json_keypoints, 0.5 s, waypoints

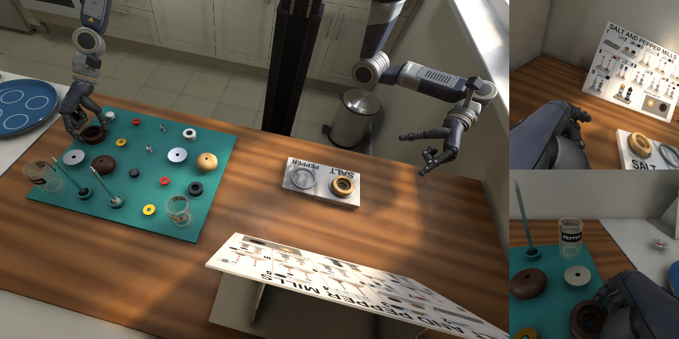R 528 -483 880, 27 38 -89, 82 -58 0, 34, tips 15 13 124, 15 80 125, 6 45 63, -10 43 56, -22 42 51. L 403 389 951, 30 -81 -50, -94 -34 0, 72, tips 15 12 123, 15 -106 124, 6 -44 74, -10 -40 66, -22 -39 59. Base. Camera 928 48 1463, -57 -8 -82, -24 97 7
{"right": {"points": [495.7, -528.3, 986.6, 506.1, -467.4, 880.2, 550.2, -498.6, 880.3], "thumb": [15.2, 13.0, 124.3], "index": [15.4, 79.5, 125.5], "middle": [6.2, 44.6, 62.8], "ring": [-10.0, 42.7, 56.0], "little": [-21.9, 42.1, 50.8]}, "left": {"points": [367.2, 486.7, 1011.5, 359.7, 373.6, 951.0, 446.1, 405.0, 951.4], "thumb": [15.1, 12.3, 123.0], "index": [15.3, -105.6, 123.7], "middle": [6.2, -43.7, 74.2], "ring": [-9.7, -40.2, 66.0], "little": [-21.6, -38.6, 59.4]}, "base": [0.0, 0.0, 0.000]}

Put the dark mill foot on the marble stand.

{"right": {"points": [496.2, -525.1, 1001.7, 512.6, -467.6, 895.9, 544.0, -490.0, 895.6], "thumb": [16.1, 28.5, 122.3], "index": [16.0, 64.8, 123.6], "middle": [6.2, 44.7, 62.7], "ring": [-10.5, 42.2, 56.6], "little": [-21.4, 41.6, 51.0]}, "left": {"points": [367.2, 486.8, 1011.3, 359.7, 373.6, 950.9, 446.0, 404.9, 951.3], "thumb": [15.1, 12.0, 123.1], "index": [15.4, -105.7, 124.1], "middle": [6.0, -43.3, 74.7], "ring": [-9.8, -40.2, 65.9], "little": [-21.4, -38.6, 60.0]}}
